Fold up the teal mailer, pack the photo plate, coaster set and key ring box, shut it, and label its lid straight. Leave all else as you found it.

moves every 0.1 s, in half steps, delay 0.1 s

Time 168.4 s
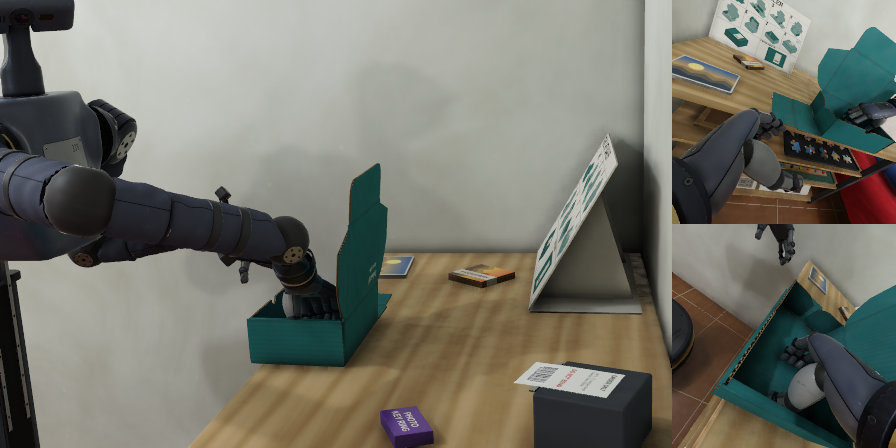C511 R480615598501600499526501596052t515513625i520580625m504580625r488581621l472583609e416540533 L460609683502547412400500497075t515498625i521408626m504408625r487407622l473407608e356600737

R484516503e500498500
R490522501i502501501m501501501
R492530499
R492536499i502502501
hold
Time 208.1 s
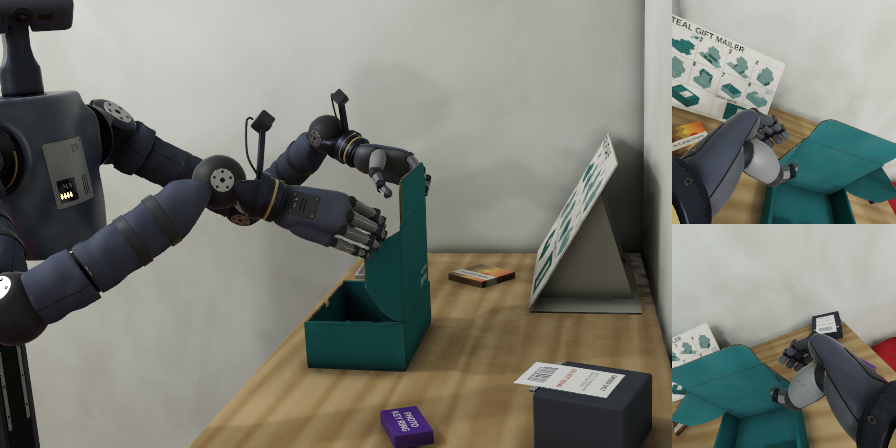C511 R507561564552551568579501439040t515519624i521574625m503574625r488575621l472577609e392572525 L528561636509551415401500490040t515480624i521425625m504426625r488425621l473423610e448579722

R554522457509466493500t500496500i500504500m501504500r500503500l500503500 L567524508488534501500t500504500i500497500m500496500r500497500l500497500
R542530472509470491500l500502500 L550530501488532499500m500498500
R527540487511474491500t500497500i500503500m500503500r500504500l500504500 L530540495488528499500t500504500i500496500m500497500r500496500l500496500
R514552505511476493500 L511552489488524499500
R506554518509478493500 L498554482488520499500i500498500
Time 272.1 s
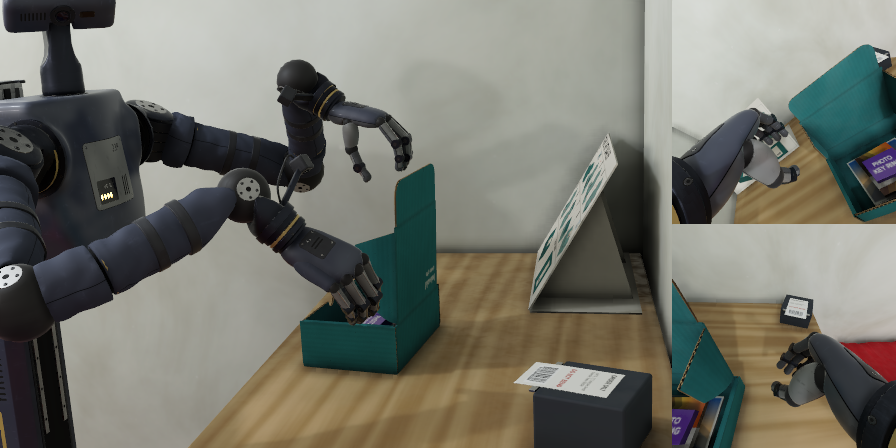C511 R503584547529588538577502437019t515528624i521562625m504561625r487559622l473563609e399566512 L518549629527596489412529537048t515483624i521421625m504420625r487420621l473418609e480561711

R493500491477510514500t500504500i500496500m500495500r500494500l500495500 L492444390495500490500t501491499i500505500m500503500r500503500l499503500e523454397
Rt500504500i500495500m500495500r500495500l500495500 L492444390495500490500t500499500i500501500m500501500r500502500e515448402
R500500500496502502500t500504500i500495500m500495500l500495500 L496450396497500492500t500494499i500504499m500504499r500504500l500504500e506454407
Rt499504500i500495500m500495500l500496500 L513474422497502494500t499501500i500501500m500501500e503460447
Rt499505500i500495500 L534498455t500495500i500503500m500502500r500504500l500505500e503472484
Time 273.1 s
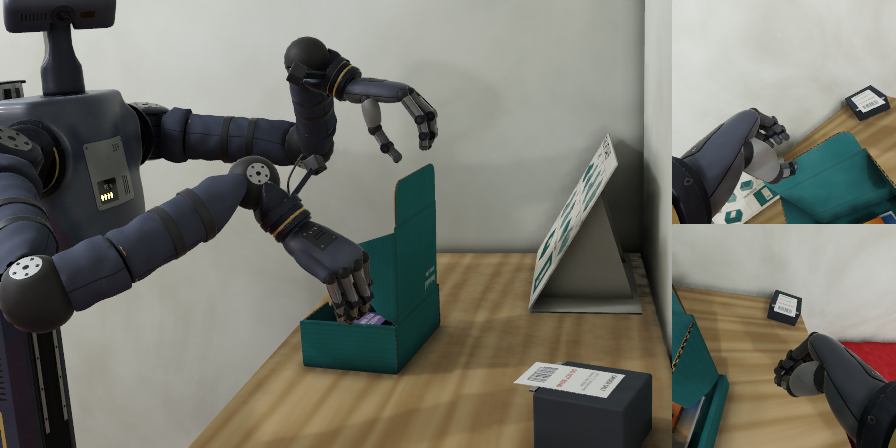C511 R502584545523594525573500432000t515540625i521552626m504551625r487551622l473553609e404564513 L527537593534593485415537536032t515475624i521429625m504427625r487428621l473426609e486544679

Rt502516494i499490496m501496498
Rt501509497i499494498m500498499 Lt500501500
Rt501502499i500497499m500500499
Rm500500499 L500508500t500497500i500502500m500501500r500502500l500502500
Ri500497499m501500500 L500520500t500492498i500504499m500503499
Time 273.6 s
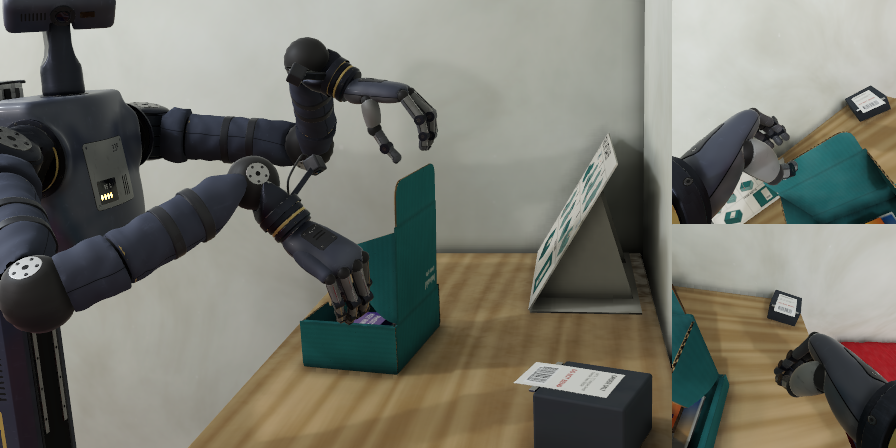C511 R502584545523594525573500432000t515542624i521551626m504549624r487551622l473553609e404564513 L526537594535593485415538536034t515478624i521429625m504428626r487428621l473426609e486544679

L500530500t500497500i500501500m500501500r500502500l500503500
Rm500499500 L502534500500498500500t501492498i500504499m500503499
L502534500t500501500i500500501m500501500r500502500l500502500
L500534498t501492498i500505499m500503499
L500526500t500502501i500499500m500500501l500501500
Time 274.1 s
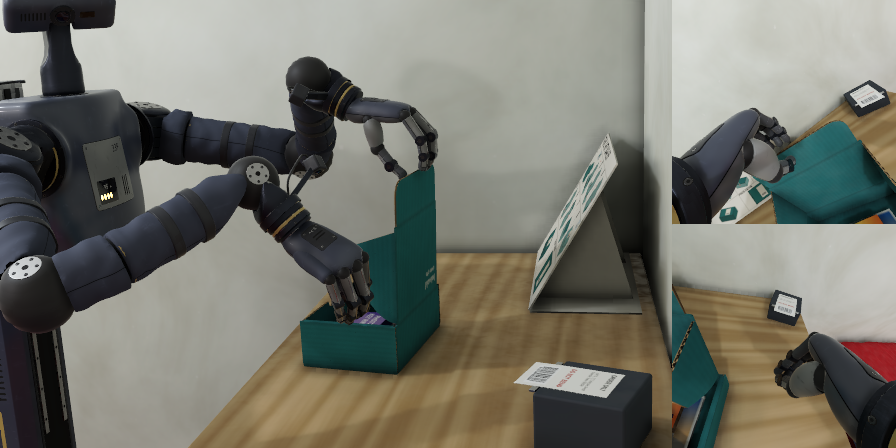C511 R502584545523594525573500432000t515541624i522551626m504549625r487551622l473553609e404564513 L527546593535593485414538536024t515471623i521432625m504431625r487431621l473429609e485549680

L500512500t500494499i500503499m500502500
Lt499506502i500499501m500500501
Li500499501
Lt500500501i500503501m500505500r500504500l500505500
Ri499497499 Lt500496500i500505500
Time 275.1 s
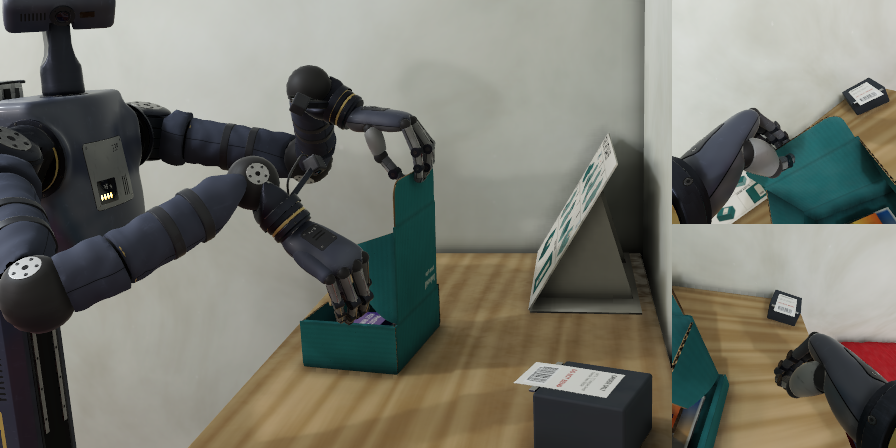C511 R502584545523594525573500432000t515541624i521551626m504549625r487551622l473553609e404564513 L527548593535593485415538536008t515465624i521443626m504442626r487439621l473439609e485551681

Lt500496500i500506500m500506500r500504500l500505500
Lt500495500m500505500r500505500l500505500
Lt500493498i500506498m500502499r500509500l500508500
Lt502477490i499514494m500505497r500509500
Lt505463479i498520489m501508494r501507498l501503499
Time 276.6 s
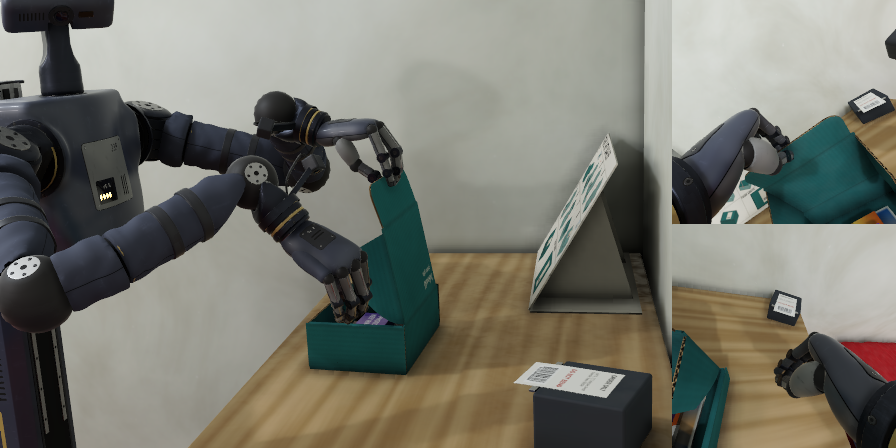C511 R502584545523594525573500432000t515541624i522551626m504549625r487551622l473553609e404564513 L518550597552582478424557533000t515461624i521449626m505449624r487449622l472449610e483557688

L506544501485498469500
L508554501485498469500
L510558501485498467500e476550528
L508554501485498467500e476546526
R502500500 L504550502485500467500e474546520
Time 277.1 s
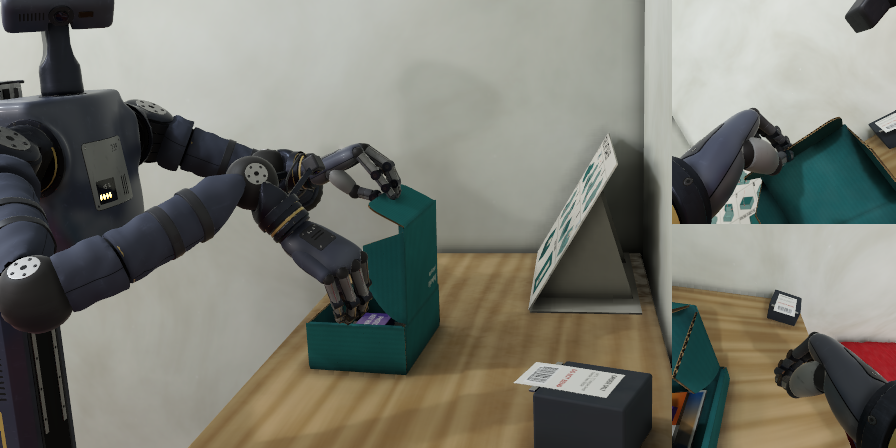C511 R502584545523594525573500432000t515541624i521551626m504549625r487551622l473553609e404564513 L518557597575558469447581523000t515461624i521449626m505449624r488450622l473451609e479568695

L500548504485500467500e473544517
L500548504485500467500e475540512
L500548504485500469500e476536506
L502542502490500477500r501505498l500501499
L504530502
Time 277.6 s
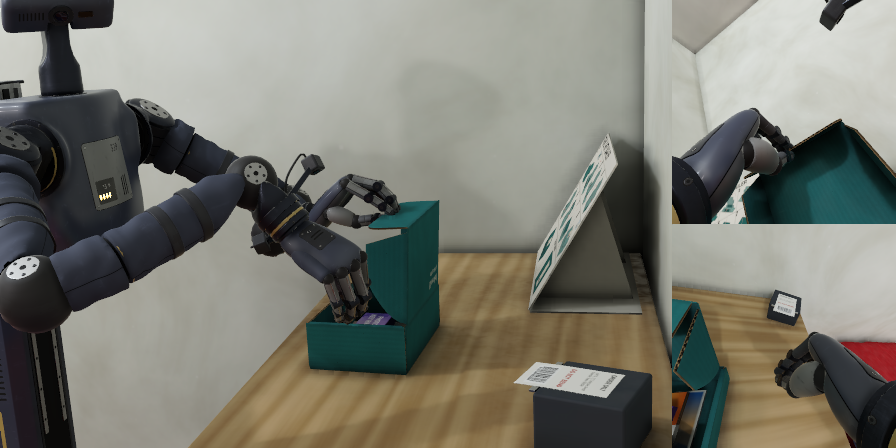C511 R502584545523594525573500432000t515541624i521551626m504549625r487551622l473553609e404564513 L517564597589525463477597510000t515461624i521449626m505448624r488449622l473452609e473579699

L504522502500500502500
hold
hold
Lt502478491i499512495m500506498r500503499
Lt500499500i500501500m500501500r500501500
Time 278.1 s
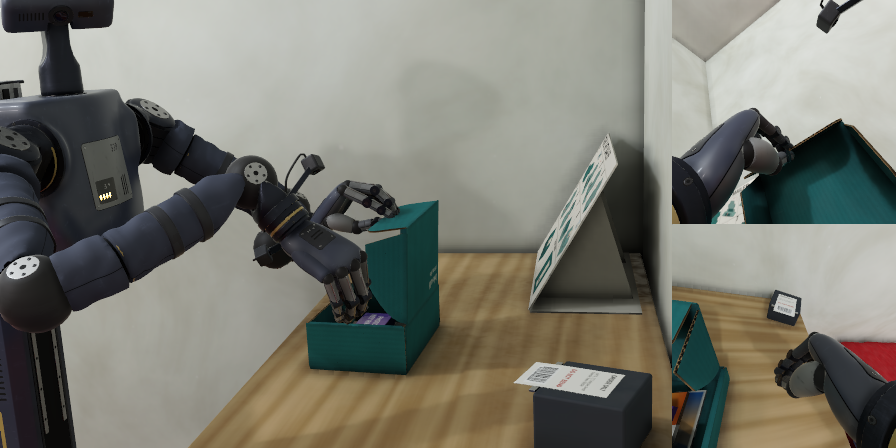C511 R502584545523594525573500432000t515541624i521551626m504549625r487551622l473553609e404564513 L517564597590521463481598509000t515461624i521448626m505448624r488449622l473452608e472580699

Lt500501500i500499500m500498500r500498500l500498500
Lt500502500i500498500m500497500r500497500l500497500
Lt500501499i500496500l500497500
hold
Li500495500m500501499
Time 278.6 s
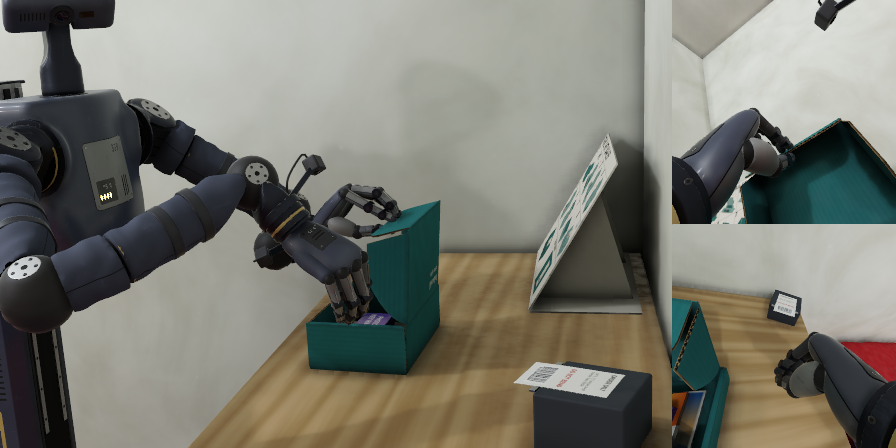C511 R502584545523594525573500432000t515541624i521551626m504549625r487551622l473553609e404564513 L517566597590523463479597509005t515465624i521446627m505444625r487446622l474449608e472581699

Ri500498499 Li500495500m500501500
Lt500503500i500492498m500497500r500494499l499492501
Lt500501500i500489497m499496500
Li501485497m499496500l499491501
Li501495499
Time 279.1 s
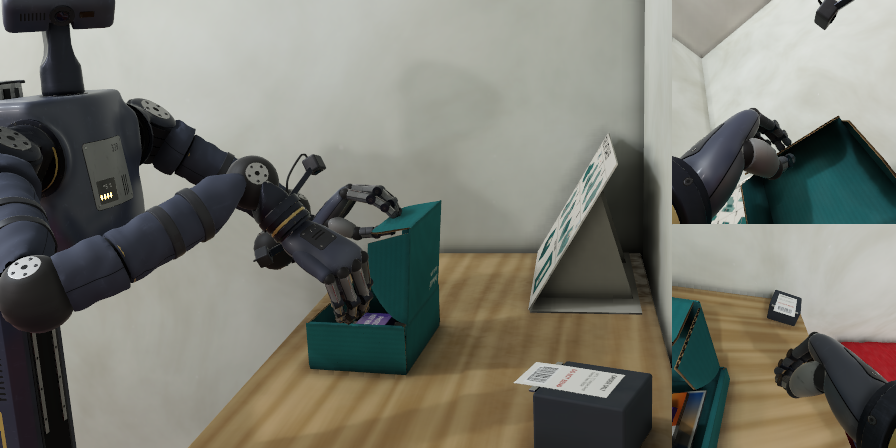C511 R502584545523594525573500432000t515541624i521551625m504549625r487551622l473553609e404564513 L517566597590524463478597509013t515466624i520437625m505440625r487440621l473442609e472580699

Ri500497499 Lt500503500i500502501m499497500r500497500l500495500
Li500507501l500496500
L496492502t500507501i500500501m499493500r501492500l500493500
L483474508i500498500m500494500r501493500l500494500
L475460512503500508500t500508500i500494499m500491499r500492500l500492500
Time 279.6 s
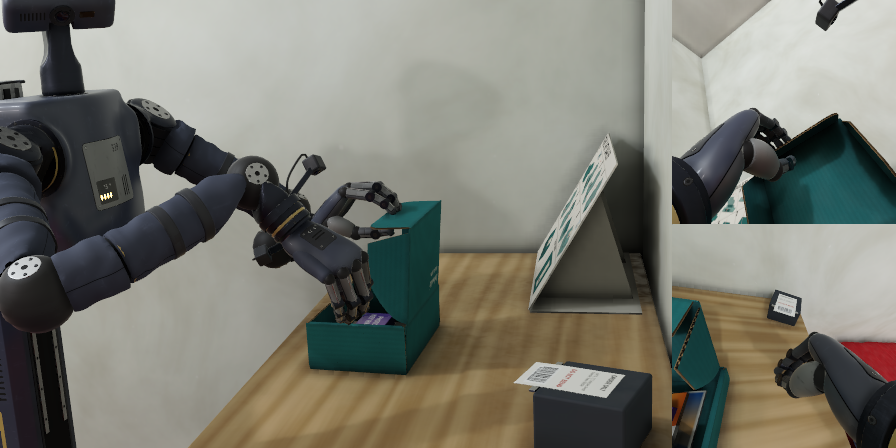C511 R502584545523594525573500432000t515541624i522551625m504549625r487551622l473553609e404564513 L517565598590524463478597510023t515471624i521433626m503433625r488433621l473433609e472580699

L477452510508500521500i500495499m500496500r500496500e512480503
L483448508513500537500t500507499i500493499m500496500r500496500l500494500e523464492
Ri499497499 L488444505521500550500t500504500i500496500r500497500e530452477
L494446503525500556500t500505500i500496500m501497500r500495500l500495500e533444463
L498452498525500556500e534440453
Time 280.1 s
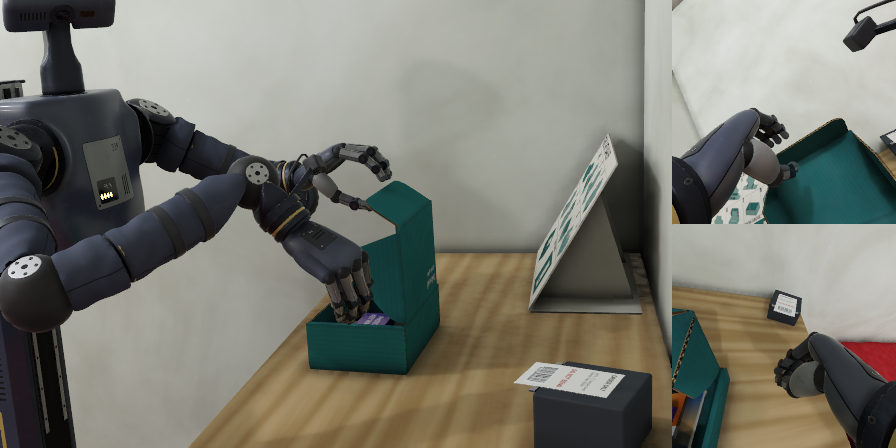C511 R502584545523594525573500432000t515541624i521551626m504549625r487551622l473553609e404564513 L512553600577554468450584521040t515480624i521425625m503425625r488426622l473424609e476573698

L507462493521500548500t500504500i500497500m500497500r500497500l500496500e528444453
L521474488518500541500
L531480487515500537500t500503500i500498500m500497500r500498500l500497500
L533480487513500535500
L535484485513500533500t500502500i500498500m500498500r500497500l500498500
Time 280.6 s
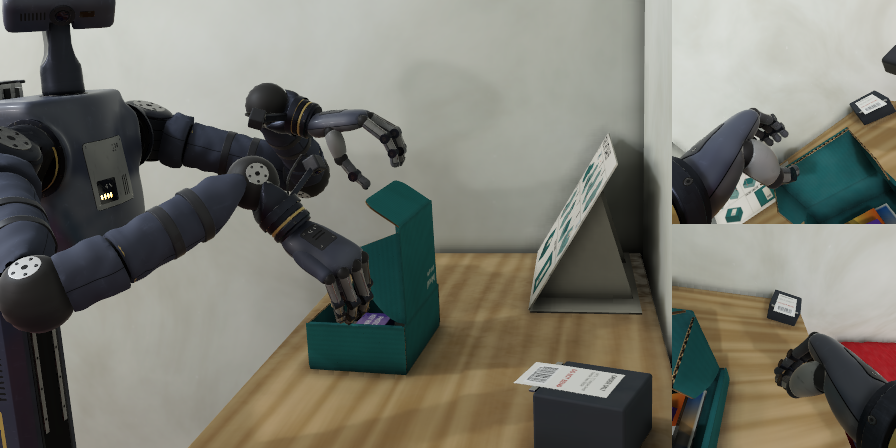C511 R502584545523594525573500432000t515541624i521551626m504549625r487551622l473553609e404564513 L516546598548586481421552533048t515485624i521422625m504421625r488421622l473418609e483559686

L537492485513500533500r500498500e509452467
L543504482513500533500e510444475
L550518479513500533500e505450471
L543522484510500525500
L521514492
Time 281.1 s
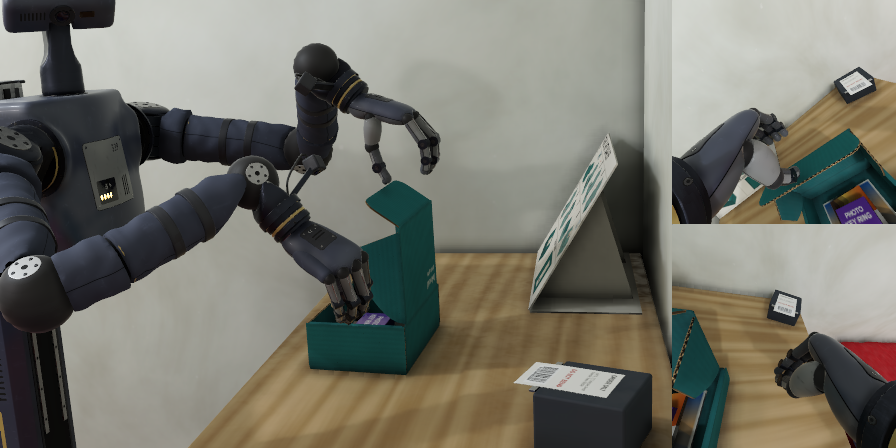C511 R502584545523594525573500432000t515541624i521551626m504549625r487551622l473553609e404564513 L526547594518598492409520538051t515486624i521420625m504420625r488419622l473417609e485546677

hold
hold
hold
L498516502500494500500
L494528503500488500500
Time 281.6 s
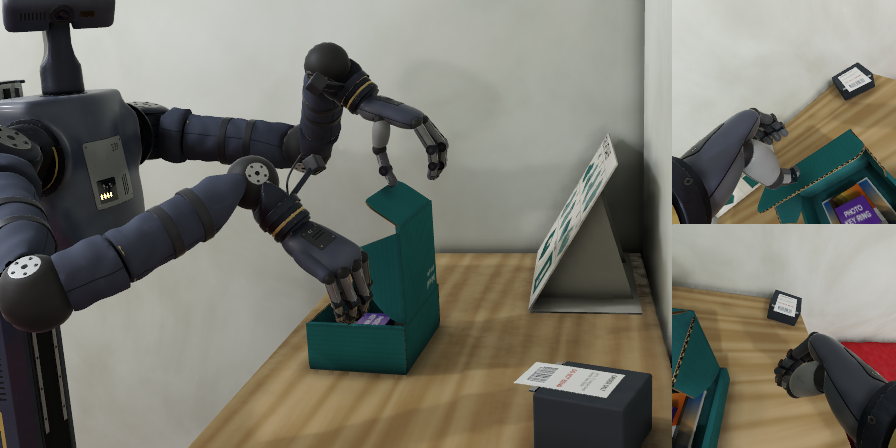C511 R502584545523594525573500432000t515541624i521551626m504549625r487551622l473553609e404564513 L527548593516598493409518537051t515486624i521420625m504420625r488419622l473417609e485545675

L482528506
L473518511
L471516513e502506520
R502500502500498500500 L471514513t500501500e506490526
R519504512502484500500 L469516513e504496522
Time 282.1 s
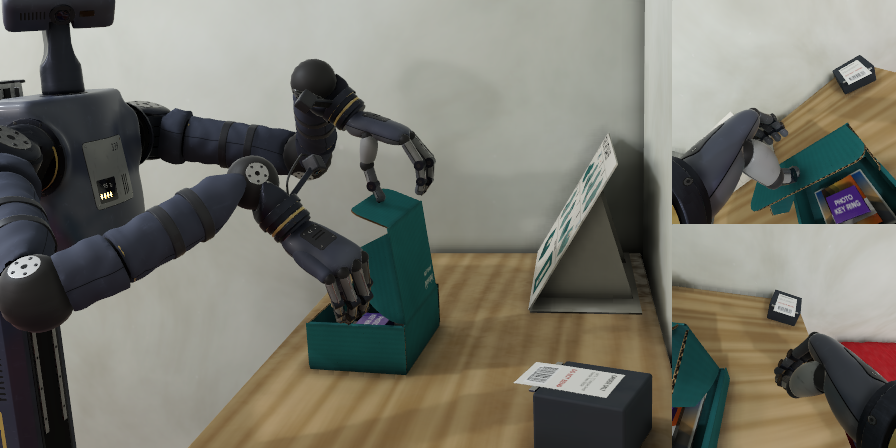C511 R502584545523594525573500432000t515541624i521551626m504549625r487551622l473553609e404564513 L521554596517598494407518533051t515486624i521420625m504420625r488419622l473417609e485549678

R538508523504470500500 L469516511
R545510526506464497500 L473520509t500502500
R545512528506464497500 L475522510
R547510526506464497500 L473524511t500503501
R547510528506464497500 L473524511
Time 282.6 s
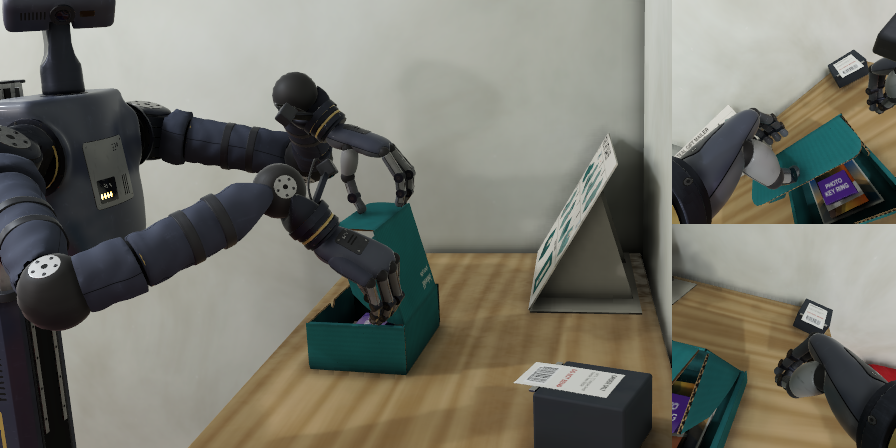C511 R512587552515592535590502456000t515541624i521551626m504549625r487551622l473553609e409565516 L514559598517598494407518533050t515485624i521420625m504420625r488419622l473417609e485551682

R547510528506464495500t500502499 L475524508
R547510528506464495500 L477524508t499500500r500501500l500501500
R547510526508464497500i500498499 L481528508t500493499i500502500m500501500
R547512526508464497500 L484536505t501487498i500505500m500503500r500502500l500502500
R549512526506464497500 L488542505502498502500t502481497i500509500m500505500
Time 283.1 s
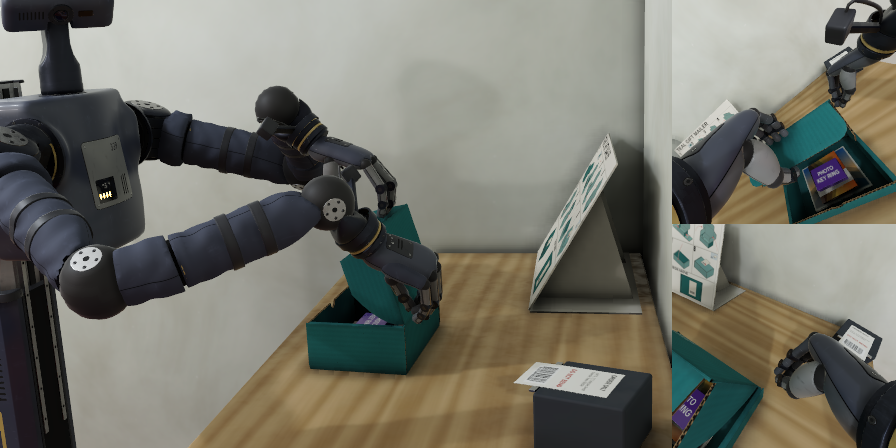C511 R524589560503590544599501489000t514541623i521551625m504549625r487551622l473553609e421565524 L507564601518598493408520533047t515484624i521422624m504421624r488420622l473418609e484556685

R549516528504466498500 L492542503t500503500i500498501m500499501
R537522533502478498500 L498534502i500493502
R524530538500492500500i500497499 Li500490502m500493502
R514534539500498500500 Li500490501m500494502
R510532541t501503500i499497499 Li500493501m500498501
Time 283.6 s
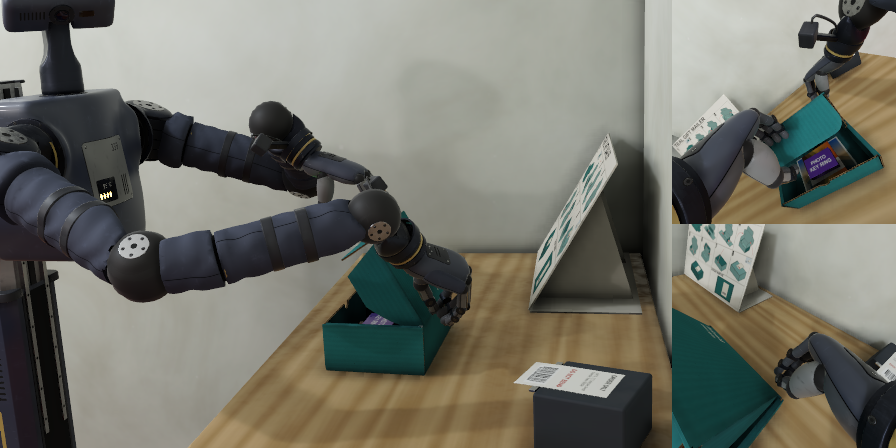C511 R533595569495588546600500510000t515541623i522551625m504549625r487551622l473553609e433563536 L505570602518598494407520532046t515483624i521423625m504421625r488422621l473419609e483559686

R510530543e508508517
R508530541t501506499i499495499 Lm500501500
R503530536t502511495i499491496m500496498
R499526528t503516492i499486494m500494497
R496518520 Li501498500
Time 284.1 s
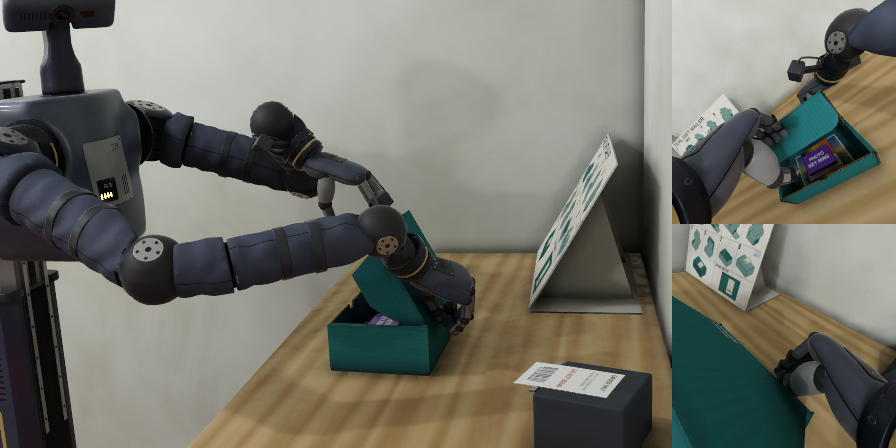C511 R535601579496588546600500510000t514546622i521552626m504551625r487551622l473553609e435566541 L505570602518598494407519532049t515484624i521420626m504421626r488421621l473419609e483560686

R494518519t502506497i499492497m501496498
R493516515t501495501i499498499m501499499 Lm500501499
Ri499498500m500499500 Li501497500
Rt501496501
hold
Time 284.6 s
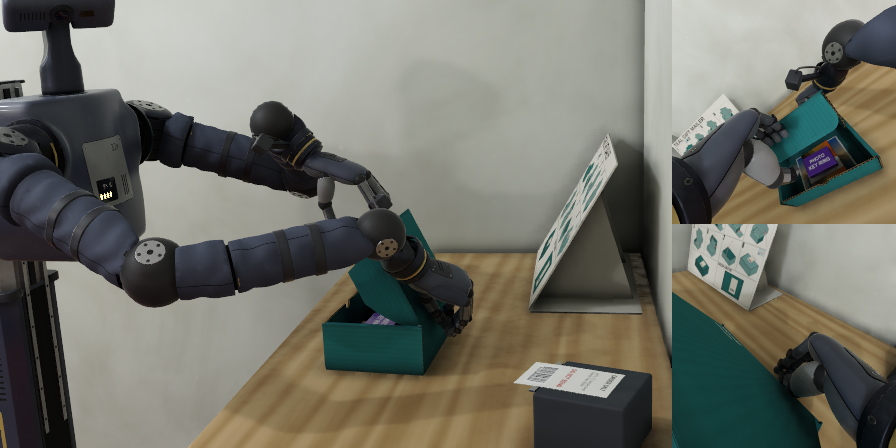C511 R535603581495588547599500510000t514547621i522553626m503551626r487551622l473553609e435567542 L505570602518598494407519532047t515484624i521422626m504422625r488421621l473419609e483560686

Rt501496501 Lt500501501i500496500r500499500
R502508498 L502498500500500504500
R505506493i500498499 L502494500503500506500t500501500m500499500l500499500
R509504489 L502490500
R511500487t500498500 L504488500503500506500i500497500r500499500
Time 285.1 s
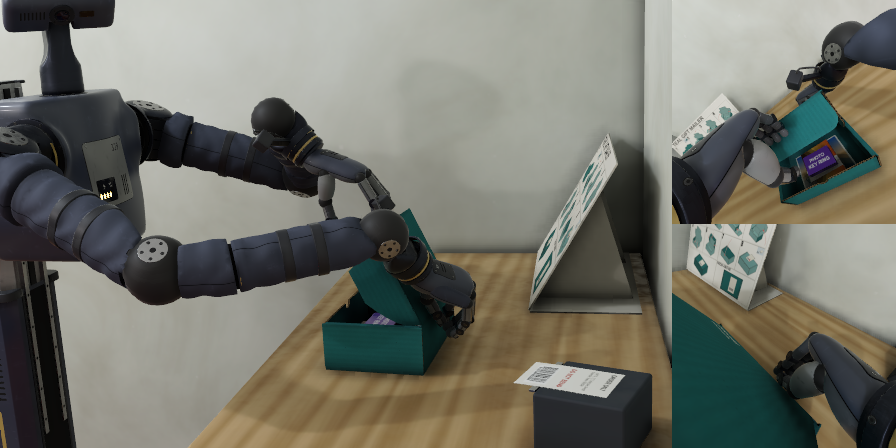C511 R536603581495588546599500510000t514543622i522550626m503550625r487551622l473553609e436567543 L504568602516599495407517532049t515485625i521420625m504421625r488421621l473418609e483559686

R513496487m501499499 L510486499i500497500
R513494487 L514486497502500504500t500501500i500497500m500499500
R508484475500500500500 L520486494502498504500
R503476464t501501500 L524486494500498504500r500499500l499499500
R498470454 L524486494500500504500
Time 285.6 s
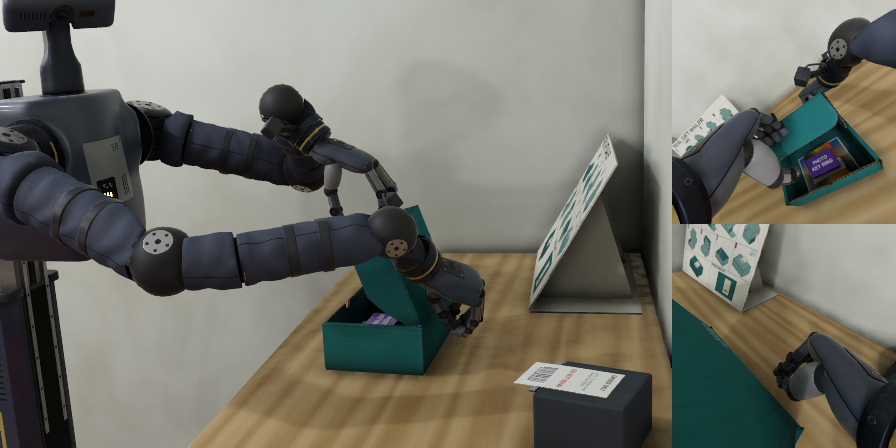C511 R538601576495588547599500510000t513541622i522548625m504550625r487551622l473553609e438564544 L507564601512599496406513532052t515486624i521418625m504420625r488420621l473418609e484556684

R496468452 L523486492502500504500t500501500i499498500m500499500r500499500l500499500e505478493
R496466452 L525486492502500504500l500499500
R496468456 L527486491503500506500t500502500m500498500r500499500l500499500
R497480472 L527486491r500499500l500499500
L527484489500500504500t500502500m500496501r500498500l500498500e505470491
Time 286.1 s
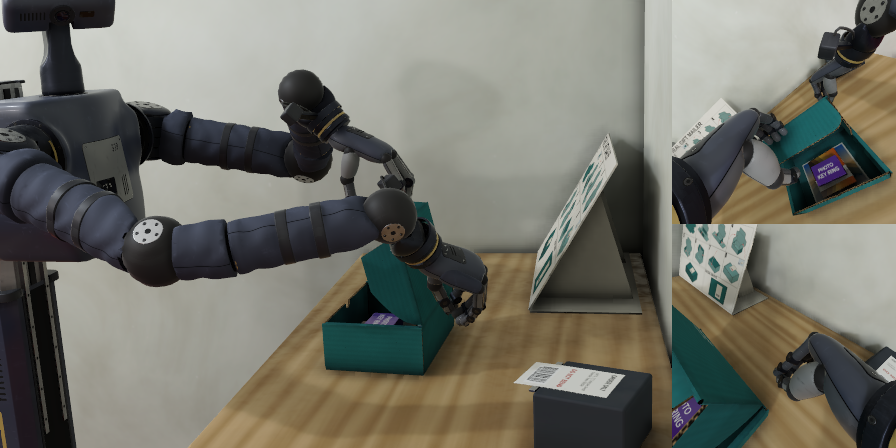C511 R537592563495588547599500510000t513541622i522548625m504550625r487551622l473553609e437559539 L514560599508600498406508532054t515487624i521417625m504420625r488419621l472416609e485551681

L525482490501500506500i500501500l500499500e507456493
L524474494501500506500t500502500i501500500r500498500l500499500e506454497
L520466494501500506500l500499500e503458494
L518460494503500506500t500502500i500499500m500499500r500498500l500498500e503452486
L521462492503500506500i500499500l500499500e500458480
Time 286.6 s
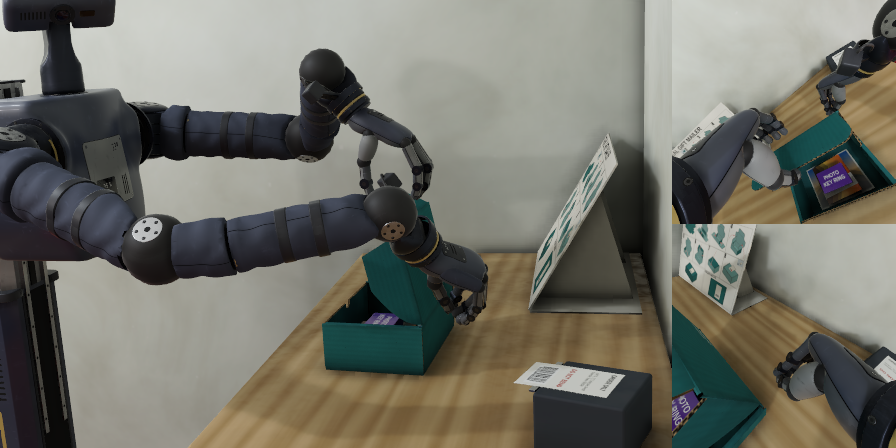C511 R537592563495588547599500510000t513541622i522548625m504550625r487551622l473553609e437559539 L520554597502600499405503532058t515490624i521417625m504416625r488416621l472414609e486541679

L527466489503500506500i500498500m500499500l500499500
L535480487503500506500t500501500m500499500r500499500
Rt501500500 L545494486503500506500
L547504484501500506500
L543512486501500506500
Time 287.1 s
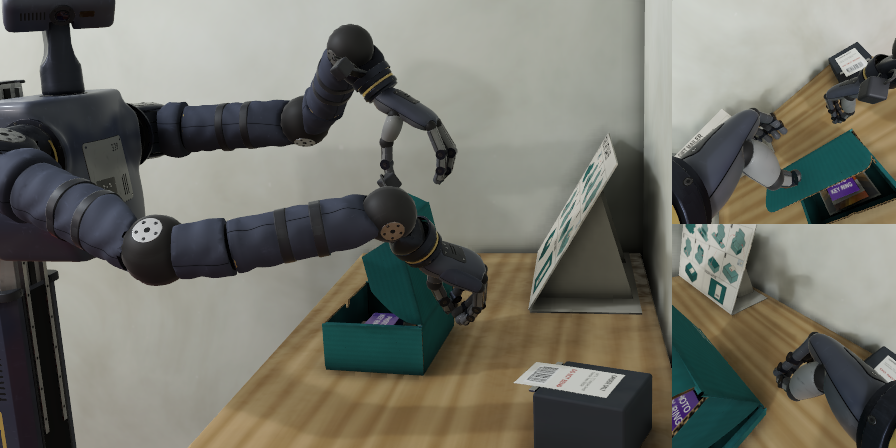C511 R537592563495588547599500510000t513541622i522548625m504550625r487551622l473553609e437559539 L530548594496600502406496533061t515491624i521415625m504415625r487415621l472412609e485532672

L537518489502500504500
L529520489502500504500
L517514492
Ri501503501
hold
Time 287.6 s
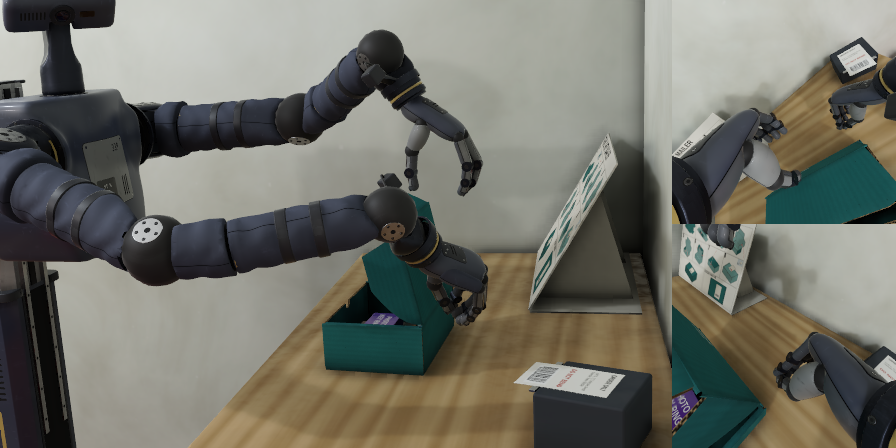C511 R537592563495588547599500510000t513541622i522548625m504550625r487551622l473553609e437559539 L537552591492600503406491533061t515491624i521415625m504415625r487414621l472412609e483530664

hold
hold
Rt500501500i500501500 L484508505498500498500
L467514511498500496500t500499500i500501500m500501500r500501500l500501500
L461514516498498496500
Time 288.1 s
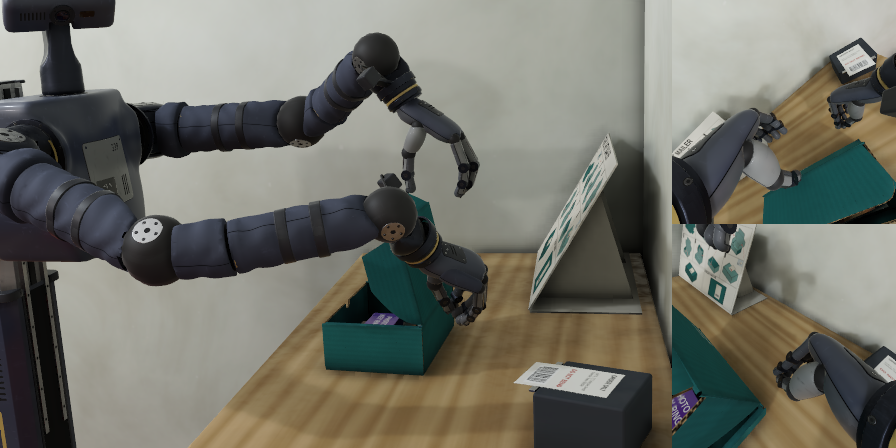C511 R537592563495588547599500510000t513541622i522549625m504550625r487551622l473553609e437559539 L535553591493600502406493533061t515491624i521415625m504415625r487414621l472412609e483532666

L461514516500498496500
L473516509500500498500
L486520503t500499500i500501500r500501500l500501500e503508512
L490518501t500494500i500503500m500502500
L490516505500500502500t501490499i500505500m500503499r500502500l500502500
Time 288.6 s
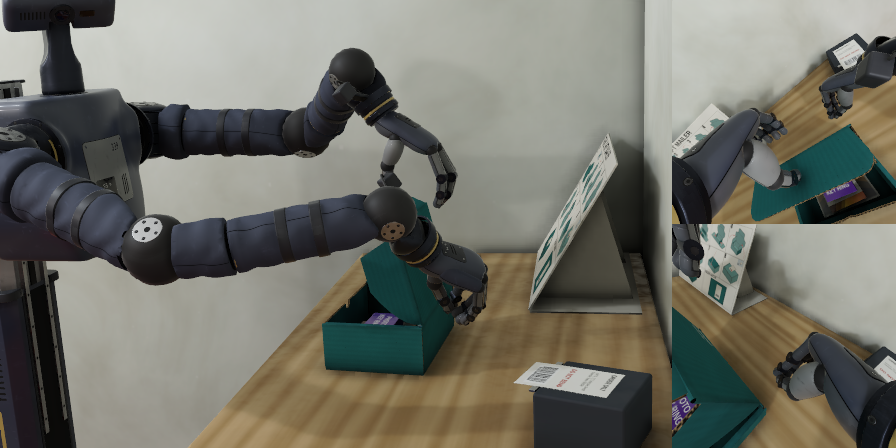C511 R537592563495588547599500510000t513541622i522548625m504550625r487551622l473553609e437559539 L528558594496600501405495532059t515490624i521416625m504416625r488416621l473414609e485538673

L490516505t501484498i500509499m500505499
Rt501501500 L490516503500500502500t500501500i500501500m501500500r500503500l500502500
L488516503t499507501m500500501r500502500
L488516503i500498501m500502501r500503500l500503500
L490516505t500505501
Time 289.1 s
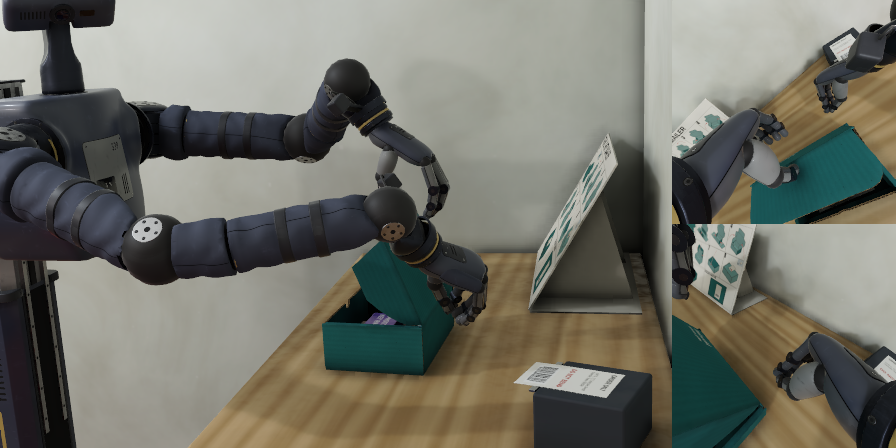C511 R537592563495588547599500510000t513541622i522548625m504550625r487551622l473553609e437559539 L525562595494600501405494532050t515485624i521420625m504419625r488419621l473417609e485540675

L490514505t500499500i500503500m500504500r500504500l500503500
L490516505t500492499i500503499m500501499
L490516503t501481497i500508499m500503499r500504500l500504500
L492518503t502469493i499513498m500506498
L494518503t503463489i499518497m500510498
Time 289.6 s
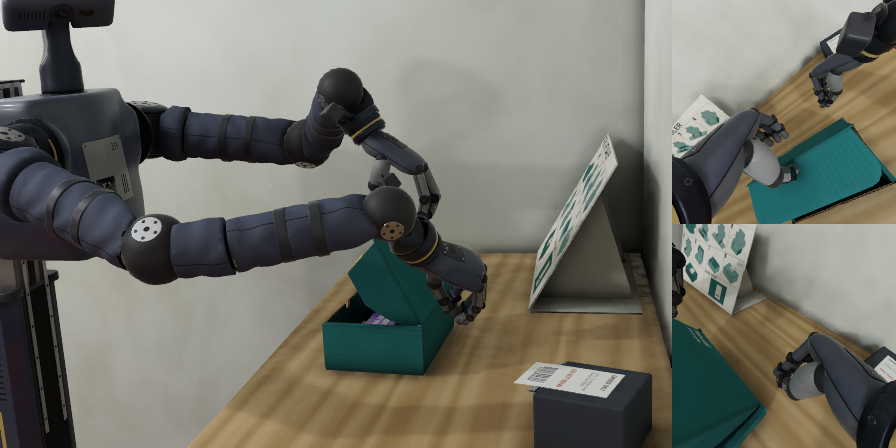C511 R537592563495588547599500510000t513541623i522548625m504550625r487551622l473553609e437559539 L522565596494600501405494532039t515480624i521427625m504424625r488424621l473422609e485543677

L498516502t500506502i500496501m500500501
Lt500521505
Lt500525505i501489502
Lt500514501i500496500
Li500499500
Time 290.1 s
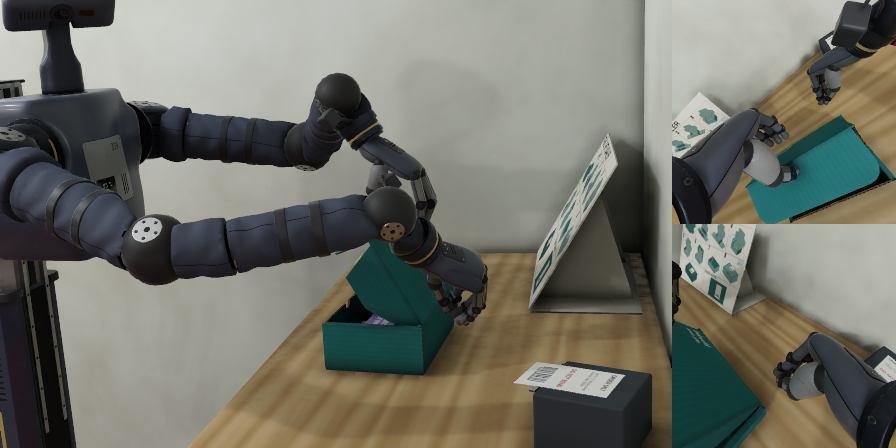C511 R537592563495588547599500510000t513541623i522548625m504550625r487551622l473553609e437559539 L521567596494600502405494532046t515487625i521425626m504425625r488425621l473423609e485545678

Lt500501500
Lt500497500
Lt500495500
Lt500493500
Lt500491500
R502500500 L502502500t500490500
Lt499490499
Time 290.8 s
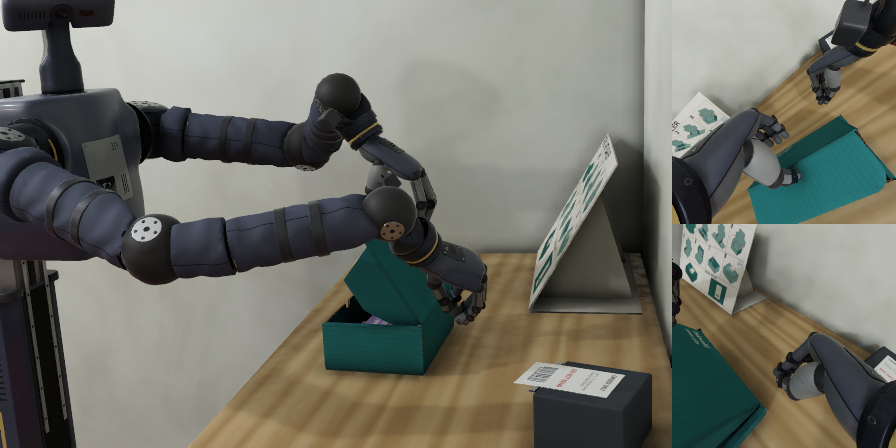C511 R537592563495588547599500510000t513541623i522548625m504550625r487551622l473553609e437559539 L521567596494600502405494532049t515489625i521425625m504425625r488425621l473423609e485545678

Lt500489499
Lt500490499
Lt500490499
hold
Lt500491499
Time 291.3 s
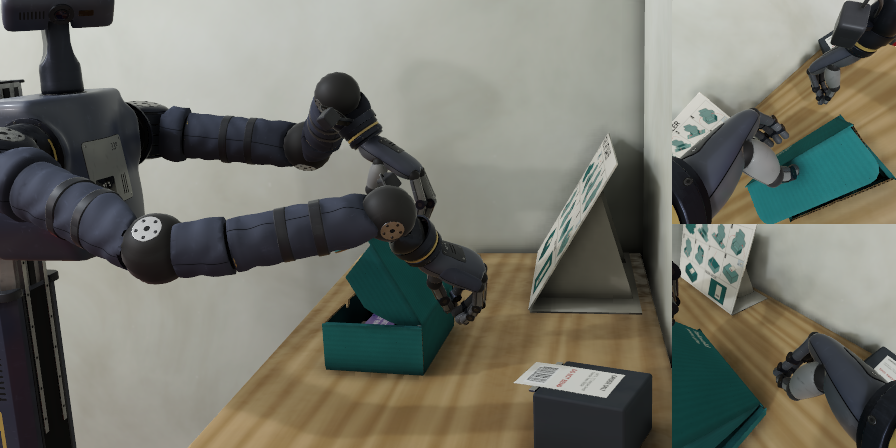C511 R537592563495588547599500510000t513541623i522548625m504550625r487551622l473553609e437559539 L521567596494600502405494532043t515483625i521425625m504425625r488425621l473423609e485545678

hold
hold
hold
R502504502
R506514518
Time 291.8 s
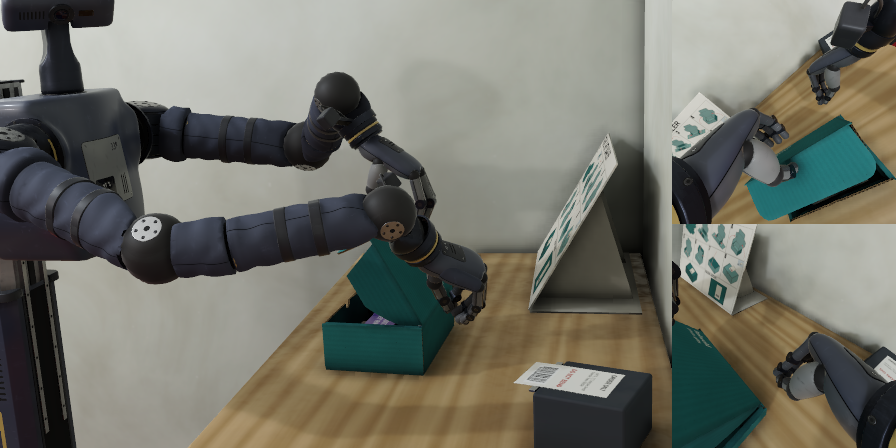C511 R537592563495588547599500510000t513541623i522548625m504550625r487551622l473553609e437559539 L521566596494600502405494532040t515480624i521425625m504425625r488425621l473423609e485545678

R509524533
R510528541
R510528541 Lt500494499
R510528541
R510528539 Lt500495499
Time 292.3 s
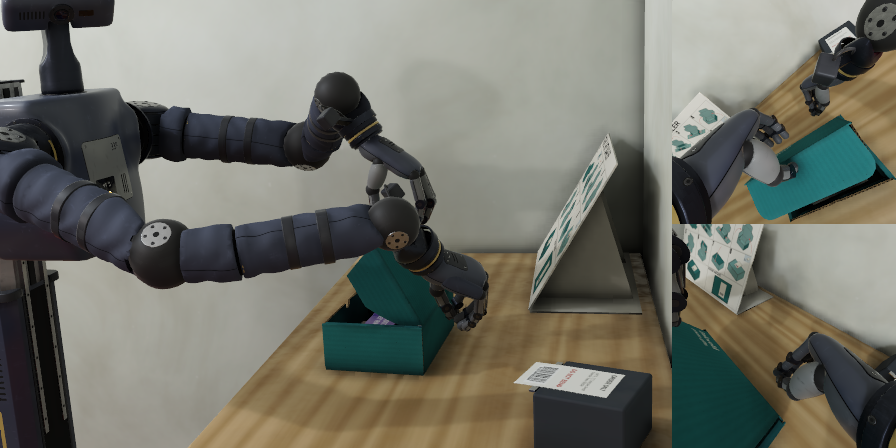C511 R539598572495588547599500510000t513541623i522549625m504550625r487551622l473553609e438561543 L521566596494600502405494532040t515480624i521425625m504425625r488425621l473423609e485545678

R505522532
R498516522 L502506500500500498500t500496500l500499500
R493510515 L494510503499500492500t500496500
R489508513 L485514507497500488500t500497500m500499500r500499500
R487508513 L479518510495500486500t501497500
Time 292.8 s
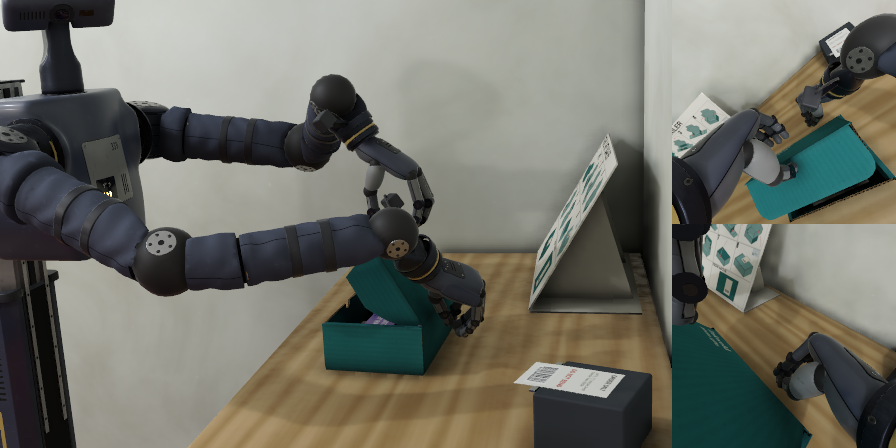C511 R539603579495588547599500510000t513541622i522549625m504550625r487551622l473553609e438565546 L519567596497600501405497532040t515480624i521425625m504425625r488425621l473422609e485545679

R489508513 L479518508495500484500t501499500i500499500m500499500l499499500
L481520508495500484500m500499500r500499500
L481522508494500482500t501500500
L485522507494500482500t500499500
L486522505495500484500t500499500
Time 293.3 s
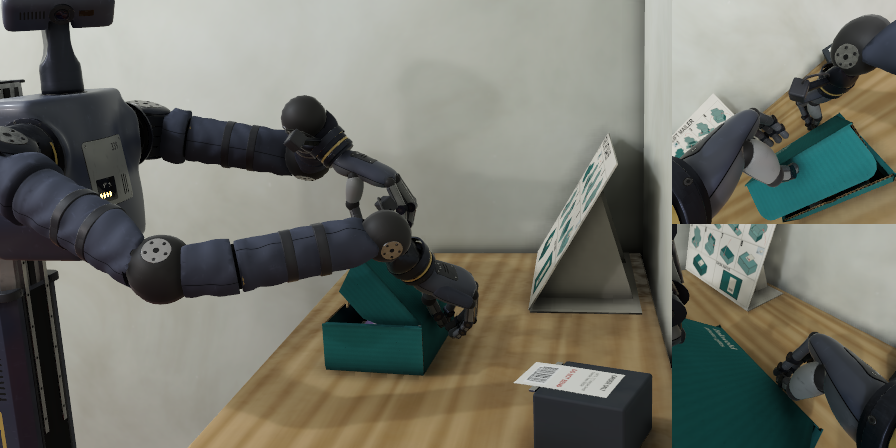C511 R537604581495588546599500510000t513541622i522549625m504550625r487551622l473553609e437567544 L514571599512599496406513532043t515482624i521424625m504424625r488423621l472421609e485551685

L490520503495500486500
L492520503497500486500t500498500i500499500r500499500l500499500e499508516
Re499496494 L496520502497500490500e499508514
R500502500 L498520502497500494500
L498524502497500490500
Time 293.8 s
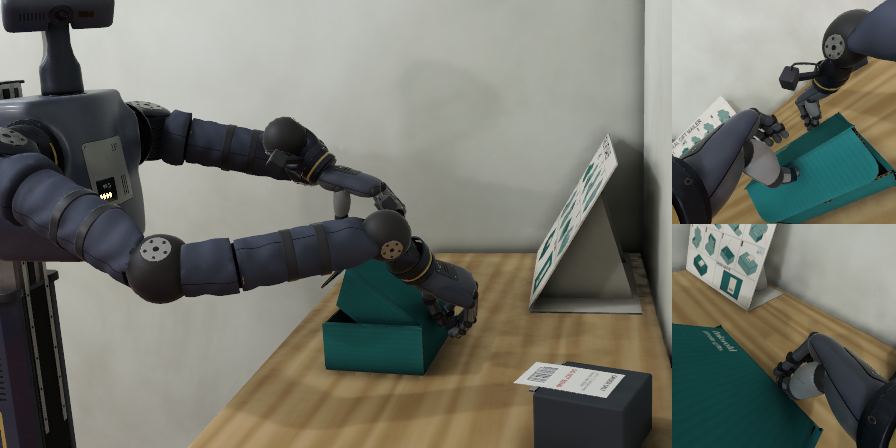C511 R537603581495588546599500510000t513542622i522549625m504550625r487551622l473553609e437567544 L511575599522597492408523531047t514486625i521423625m504424625r488423621l472421609e484554689

L496526502495500486500t501496500i500501500m500501500r500503500l500503500
L496528504494500482500m500499500r500501500l500501500
L496524502494500482500t502492499m500499500
L500518500497500488500t502490499r500499500l500499500
Lt503489499
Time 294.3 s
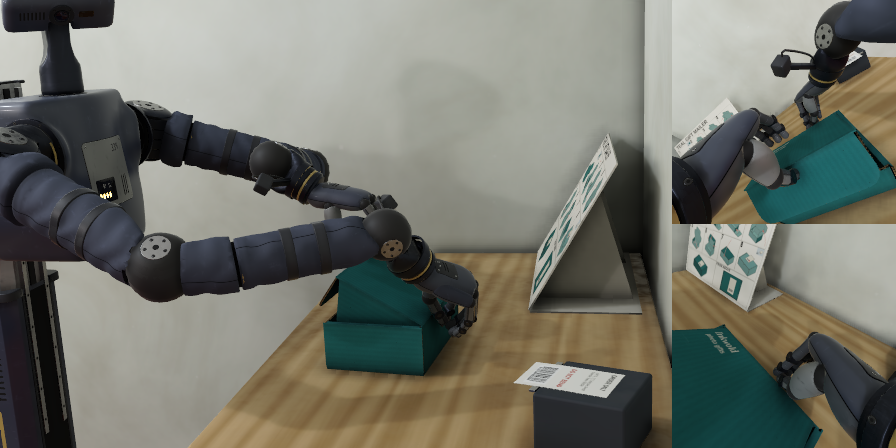C511 R537603581495588546599500510000t513542622i522549625m504551625r487551622l473553609e437566544 L509580600533594488412535531050t513488624i521424625m504423625r488424621l472422609e483559692

Lt504488500m500501500
Rt501499500 Lt504488500
Lt505490500i500497500m500498500r500497500l500497500
L506506499500500502500t505490499
L502506500501500506500t505493500i500495500m500495500r500495500l500495500
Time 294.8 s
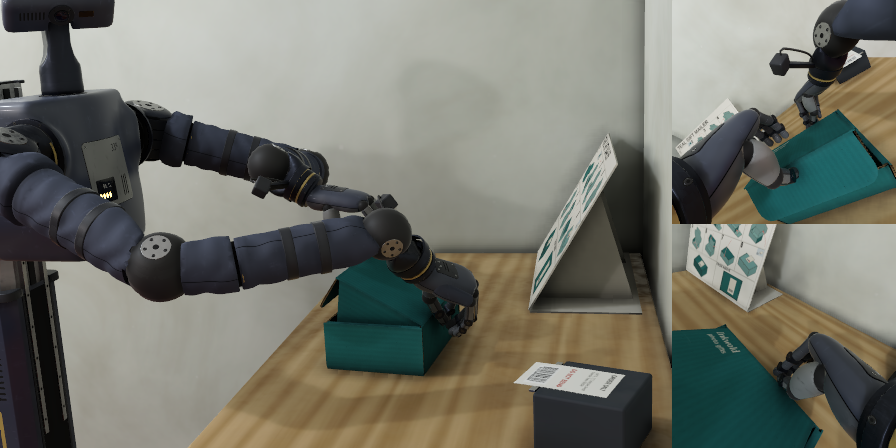C511 R537603581495588546599500510000t513543622i522549625m504551625r487551622l473553609e437566544 L509580600534593489412536531049t513486624i521423625m504422625r488422621l472420609e483560693

L502506500501500508500t505494500
L500506500503500508500t505496500i500497500m500497500r500497500l500497500
L500506500503500506500t505499500i500497500m500497500r500497500l500497500
L498506500503502508500t505500500l500498500
L498504500503502508500t504504500i500496500m500496500r500496500l501499500
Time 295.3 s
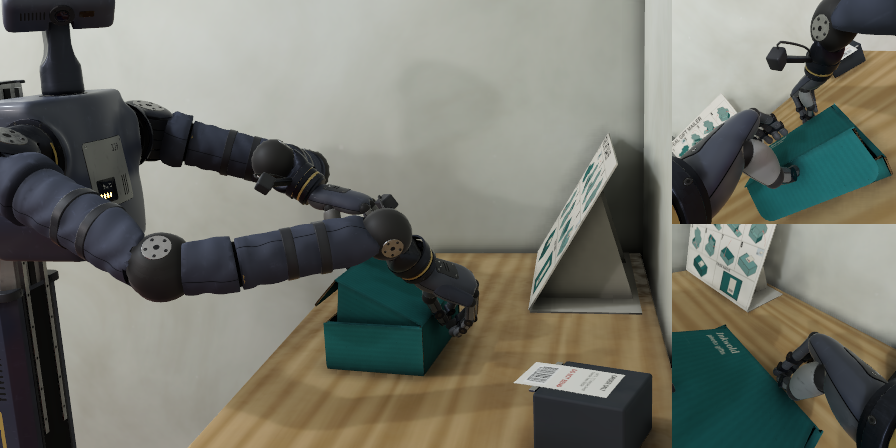C511 R537603581495588547599500510000t513542622i522549625m504551625r487551622l473553609e437566544 L508582601527596491410528532053t516485624i521417625m504417625r487416621l472413609e483559693

L498504500503502508500i500498500m500498500r500498500l500499500
L496504500503500508500t501509500i500495500m500495500r500495500l500495499
L496504502503500508500t500507500i500498500m500498500r500498500l500498500
L496504504503502508500t499511500i500494500m500494500r500494500l500496499
L496504504503502508500t498507500i500498500m500498500r500498500l500498499
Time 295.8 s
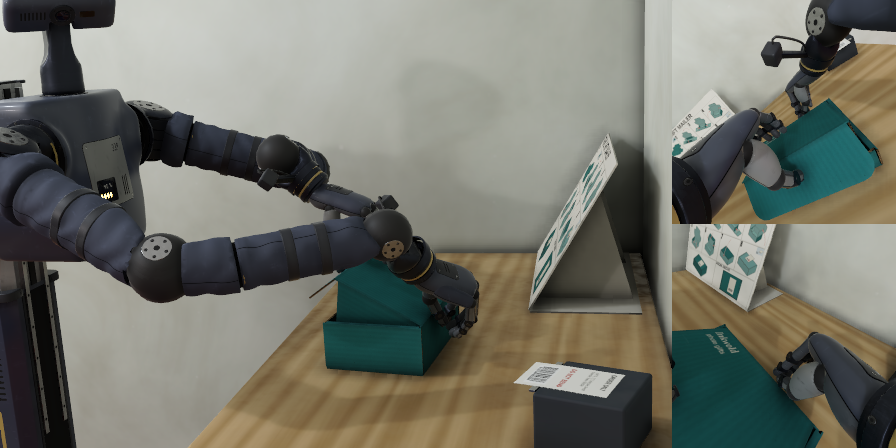C511 R537603581495588547599500510000t513542622i522549625m504551625r487551622l473553609e437566544 L506583602519598493408520534066t519494624i521412625m504412625r487412622l473410609e483559692

L494504503503500506500t498510500i500494500m500494500r500494500l500495498
L496504500502500504500t498507500r500496500
L496504500t498508499i500494500m500494500r500494500l499494497
L496504502500500502500t498507499i500495500m500494500r500495500l499494498
L496504502500500502500t499506499i500496500r500495500
